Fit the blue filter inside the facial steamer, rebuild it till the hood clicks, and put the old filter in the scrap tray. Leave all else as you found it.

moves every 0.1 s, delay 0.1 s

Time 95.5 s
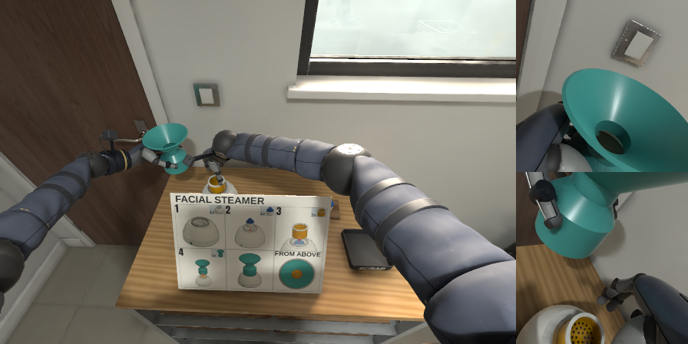C545 R463642388500600500449500586069t515505625i524589626m506589625r490540566l479539560e541574323 L433622389587548509511500401072t515494624i521407625m504405625r488405622l472410609e397584282 E488545

R500515500
R500513500
R500510500
R500506500
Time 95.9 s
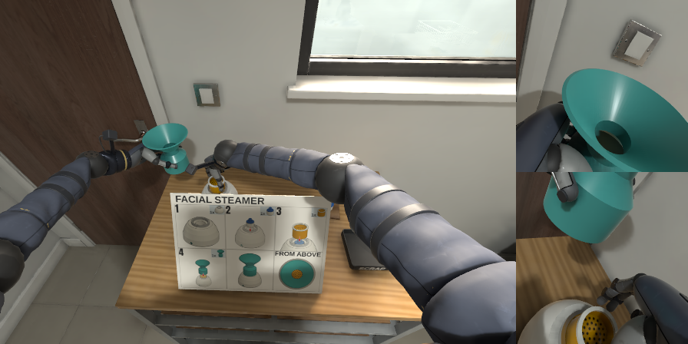C545 R463650388500600500449500586069t515505625i524589626m506589625r490540566l479539560e538578322 L433622389587548509511500401072t515494624i521407625m504405625r488405622l472410609e397584282 E488545

hold
Lt503452488i499529498r501508500
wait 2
R500500499
Rt500506500i500493500m500492500
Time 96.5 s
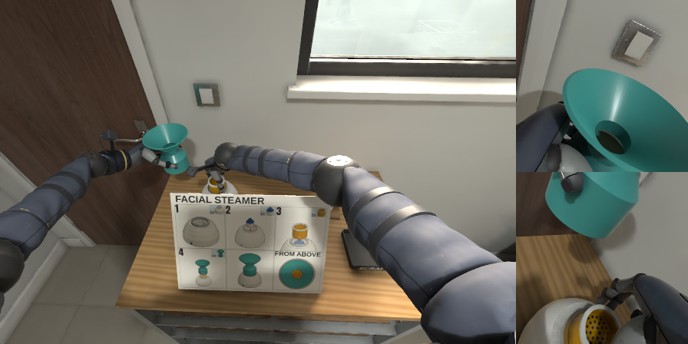C545 R463651388500600500449500586069t515505625i524589626m506589625r490540566l479539560e537578321 L433622389587548509511500401072t515494624i521407625m504405625r488405621l472410609e397584282 E488545

Rt500510500i500489500m500488500
Rt500510500i500489500m500488500
Rt500510500i500490500m500495500
Rt500497500i500495500m500501500
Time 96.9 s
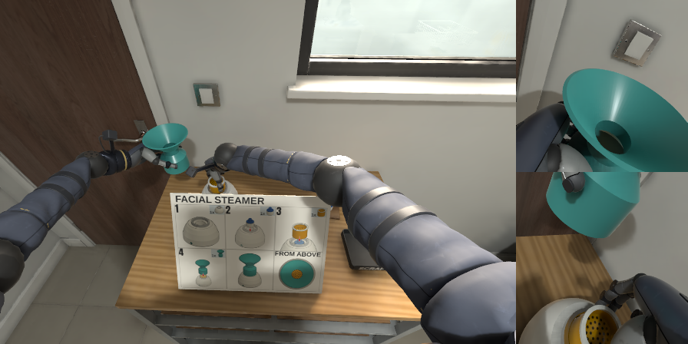C545 R463651388500600500449500586052t515512625i524578626m506579626r490540566l479539560e538578321 L433622389587548509511500401072t515494624i521407625m504405625r488405621l472410609e398584282 E488545

Rt500502499i500498499m500497499r500500499l500500499
Rt501510499i499496499m500494499r500500497l500500498
R501500500t501518498i499493499m500491498l501500497
R501494500r500500497
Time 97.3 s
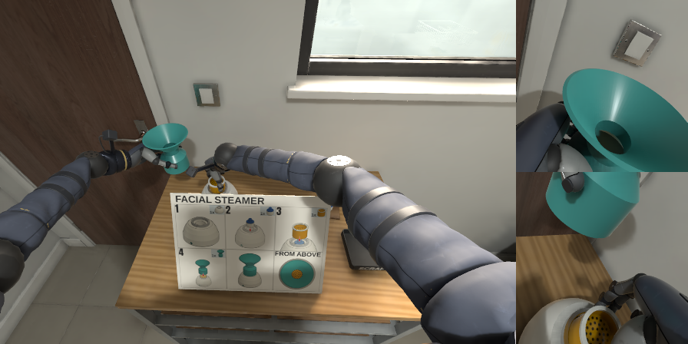C545 R463651388500600500449500586051t515512625i524577625m506578625r490540565l478539559e538578321 L433622389587548509511500401072t515494624i521407625m504405625r488405621l472410609e398584282 E488545

R500485500t501518497i499490499m500490498r500500497l501501497
R502478500t501518497r500500497
R506475500r500500497l500500498
R516481502r500500497l500500498
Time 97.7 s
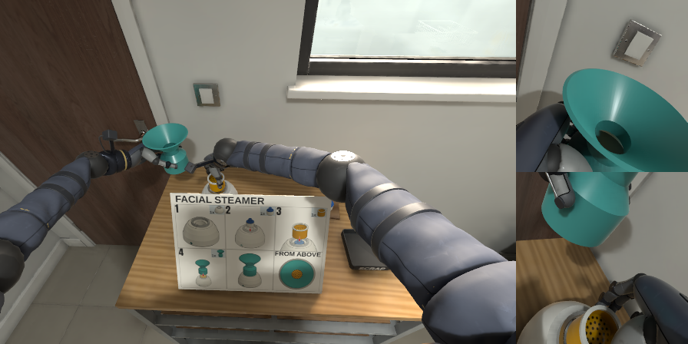C545 R464644388500600500449500586049t515513624i524576626m506578625r490540561l479540555e542574323 L433622389587548509511500401072t515494624i521407625m504405625r488405621l472410609e398584282 E488545

R530491504500501500500
R544501505499502500500r500501497l500501498
R552506506499502500500
R554509506500502500500
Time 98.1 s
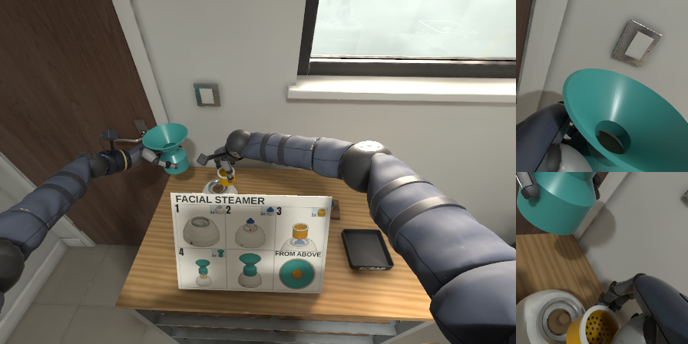C545 R478641389500600500451500587049t515513624i524576626m506578625r490541558l478541553e557572325 L433622389587548509511500401072t515494624i521407625m504405625r488405621l472410609e398584282 E488545

R554510506500502500500r500501499l500501498
R553510505
R553509506500502500500
R554509506500502500500r499501499
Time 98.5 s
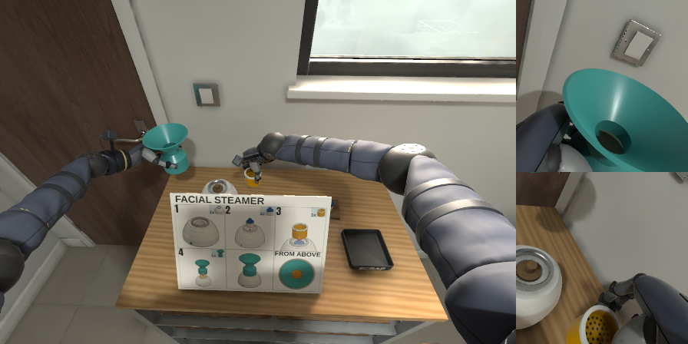C545 R498645392500600500453500588049t515513624i524576626m506578625r490541557l478542551e570573323 L433622389587548509511500401072t515494624i521407625m504405625r488405621l472410609e397584282 E488545

R555509506499502500500
R555511506499502500500
R553514506500502500500
R543523505500502500500
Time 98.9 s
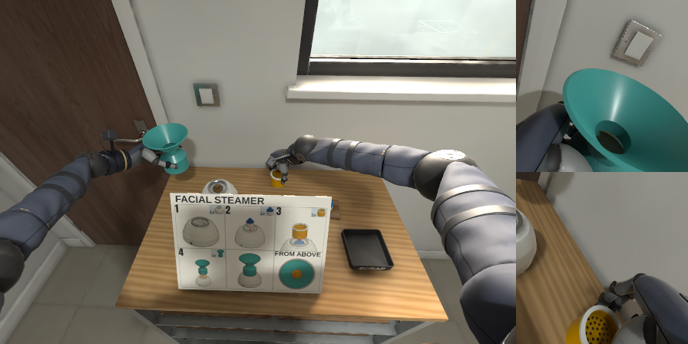C545 R524650395500600500456500590049t515513624i524576626m506578625r490542556l478542551e587574317 L433622389587548509511500401072t515494624i521407625m504405625r488405621l472410609e397584282 E488545

R528537503500502500500
R513542502500502500500 L500500500
R504537501
R500527500
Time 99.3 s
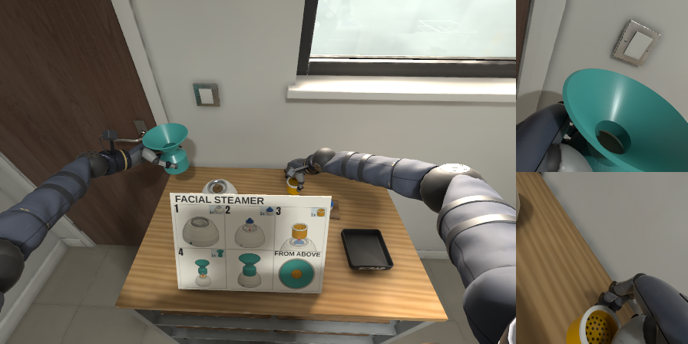C545 R535665396500600499458500591049t515513624i524576626m506578625r490542556l478542551e585581315 L433622389587548509511500401072t515494624i521407625m504405625r488405621l472410609e397584282 E488545

R500518499
R500509500
R501503500501501500500
hold
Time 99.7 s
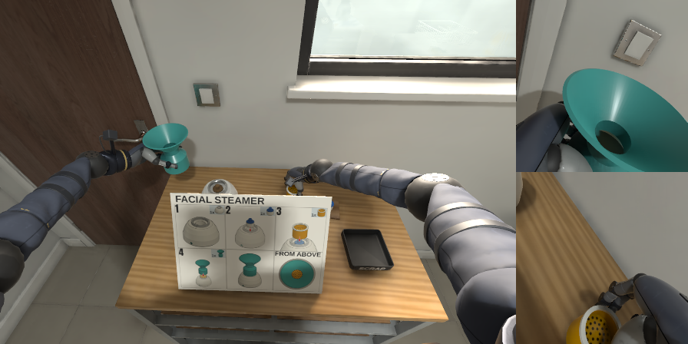C545 R535672396500600500458500591049t515513624i524576626m506578625r490542556l478542551e582584315 L433622389587548509511500401072t515494624i521407625m504405625r488405621l472410609e397584282 E488545

hold
R499500500
Rt500509499i499495499m500495499 L499499499
R499500500500499500500t500501500i500500501m500499500
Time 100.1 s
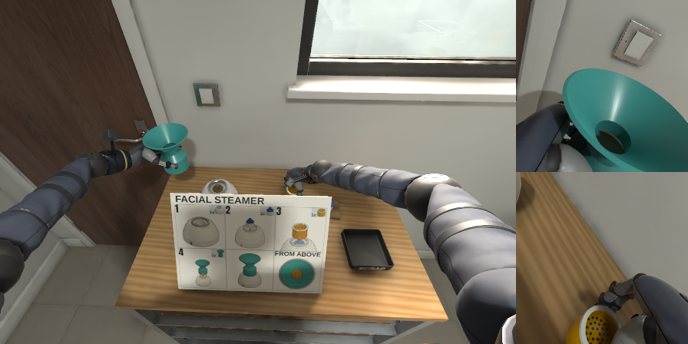C545 R535672396500600500459500591049t515513624i524576626m506578625r490542556l478542551e582584315 L433622389587548509511500401072t515494624i521407625m504405625r488405621l472410609e397584282 E488545

Rt500499500i500502500m500502500
Rt500498500i500503500m500503500
Rt500497500i500504500m500504500
Rt500493500i500509500m500508500r500499502l500499501
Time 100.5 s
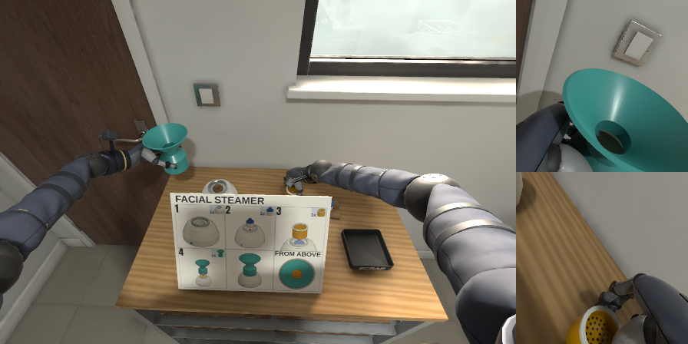C545 R535672396500600500458500591054t515511624i524579626m506580626r490542556l478542551e582584315 L433622388587548509511500401072t515494624i521407625m504405625r488405621l472410609e397584282 E488545

R500494500t500495500r501497503l501497503
R500485500r500499506l500499504 L500500500
R501473500500501500500r500499504l501499503 L501500500
R501463499r500500503l501500506
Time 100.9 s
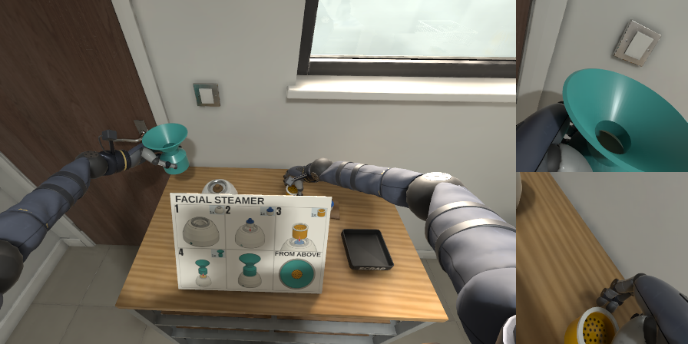C545 R535669396500600500458500591067t515505624i524587626m506587626r490540559l478540553e583583315 L433622388587548509511500401072t515494624i521407625m504405625r488405621l472410609e397584282 E488545

R495458498r500500502
R486459497500499500500t500501500r500500502 L500499500
R472467496499498500500r500500502
R458479494499498500500r500500502
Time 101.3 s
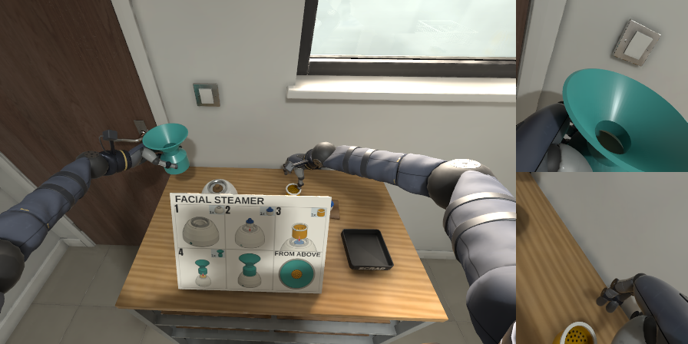C545 R531651396500600501458499591067t515505624i524587626m506588626r490540564l479540559e588573317 L433622389587548509510500401072t515494624i521407625m504405625r488405621l472410609e397584283 E488545

R448489492500497500500r500500502
R446493492500497500500
R446493492500497500500
R446493491500498500500
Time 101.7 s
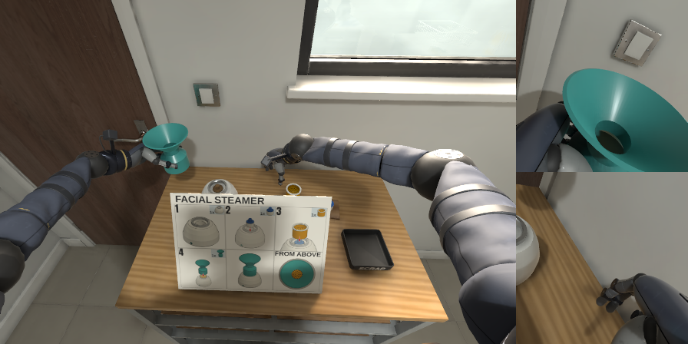C545 R509646392500600500455500589067t515506624i524587626m506588626r490540566l479540559e577573321 L433622389587548509511500401072t515494624i521407625m504405625r488405621l472410609e398584282 E488545

R446493491500498500500
R446493491500497500500
R449494492500497500500
R452494493500498500500 L499500499
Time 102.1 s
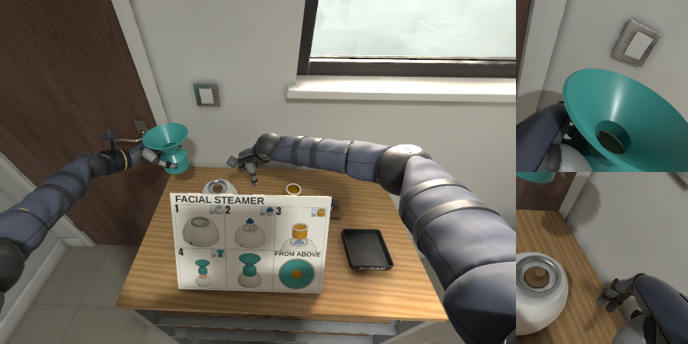C545 R486643389500600500451500587067t515506624i524587626m506588626r490540566l479540559e560573324 L433622389587548509511500401072t515494624i521407625m504405625r488405621l472410609e397584282 E488545

R461495494500498500500 Lt504452488r500509501
R472496495
R485498497
R494499499
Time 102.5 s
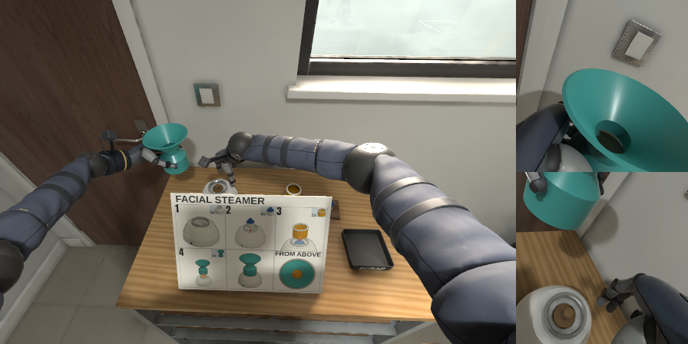C545 R471641387500600499449501586067t515506624i524587626m506588626r490540566l479540559e550573325 L433622388587548509511500401072t516494624i521407625m504406625r487405622l472410609e398584282 E488545

hold
hold
hold
hold
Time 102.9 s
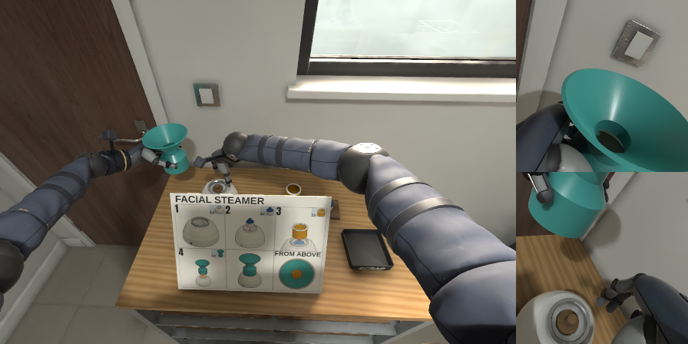C545 R470641386500600500450500586067t515506624i524587626m506588626r490540566l479540559e549573324 L433622388587548509511500401072t517494624i521407625m504406625r487406622l472410609e397584282 E488545

Lt501452488r501508500
R501500500
hold
R502500500 L501499500
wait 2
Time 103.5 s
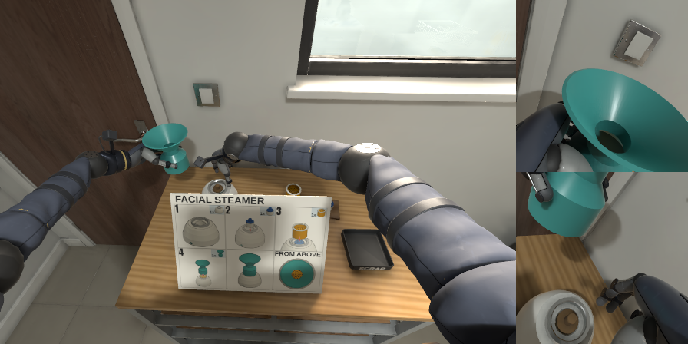C545 R471642387500600500450500586067t515506624i524587626m506588626r490540566l479540559e550573324 L433622388587548509511500401072t516494624i521407625m504406625r487406622l472410609e397584282 E488545

R496500500t500504500i500498500m500496500
R492502500t500512500i500490500m500488500
R488504501t500512500m500488500 L500500500t500452488m501516498
R487506501t500511500i500489500m500488500
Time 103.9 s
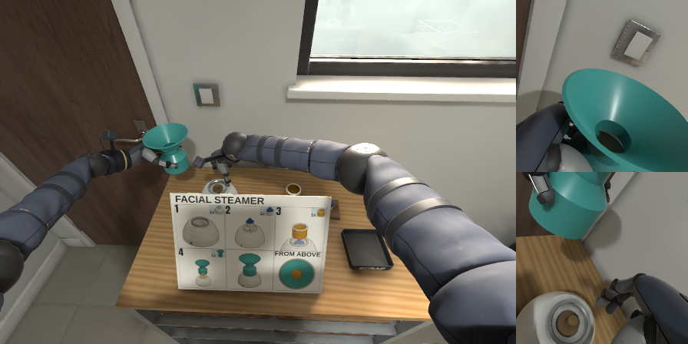C545 R469642387500600500450500586059t515510624i524584626m506583626r490540566l479540559e548574324 L433622388587548509511500401072t516494624i521407625m504406625r487406622l472410609e397584282 E488545

R488509501t500510500i500487500m500488500
R490512501501500500500t500509500i500488500m500494500
R495513501t500504500m500494500
R499513500t500503500
